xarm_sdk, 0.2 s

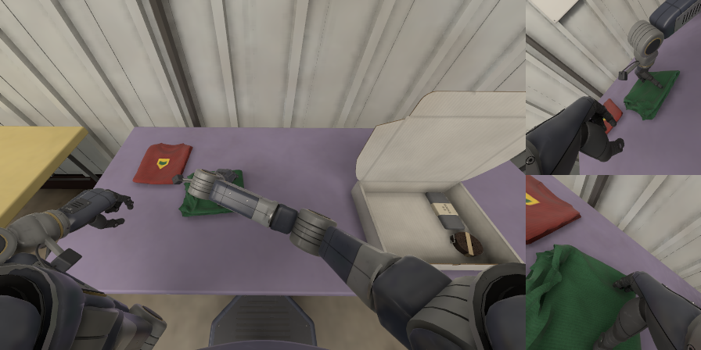R 513 154 25, 1 0 -100, 99 -15 1, 96, tips 15 -13 123, 21 101 126, 4 107 126, -12 107 122, -28 104 102. L 336 372 177, 26 0 -97, -91 34 -24, 13, tips 15 -27 124, 15 -67 125, 6 -44 74, -10 -40 66, -22 -39 60. Base. Camera 107 2 641, 61 0 -79, 0 -100 0
right.set_servo_cartesian([512.8, 154.4, 24.7, 179.2, 0.0, 81.6])
right.set_gripper_position(850)
right.move_thumb(14.6, -12.9, 122.7)
right.move_index(20.6, 101.1, 125.6)
right.move_middle(4.1, 106.6, 125.6)
right.move_ring(-12.4, 106.9, 122.0)
right.move_little(-28.5, 104.1, 102.4)
left.set_servo_cartesian([335.9, 372.3, 177.2, -165.8, 5.1, -109.4])
left.set_gripper_position(118)
left.move_thumb(15.4, -26.9, 124.2)
left.move_index(15.5, -66.7, 124.9)
left.move_middle(6.5, -43.7, 74.0)
left.move_ring(-9.7, -40.0, 65.9)
left.move_little(-21.6, -39.2, 59.7)
base.move(0.0, 0.0, 0.0)

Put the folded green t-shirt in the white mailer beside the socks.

right.set_servo_cartesian([512.6, 154.3, 21.0, 179.2, 0.0, 81.6])
right.move_thumb(14.9, -12.0, 123.2)
right.move_index(21.6, 107.7, 123.6)
right.move_middle(3.9, 105.9, 125.9)
right.move_ring(-12.4, 107.1, 122.0)
right.move_little(-28.4, 104.3, 102.5)
left.set_servo_cartesian([336.0, 372.4, 176.9, -165.8, 5.1, -109.4])
left.move_thumb(15.4, -27.4, 124.9)
left.move_index(15.4, -66.4, 124.8)
left.move_middle(6.4, -43.8, 74.6)
left.move_ring(-9.8, -40.0, 65.3)
left.move_little(-21.5, -39.2, 59.9)
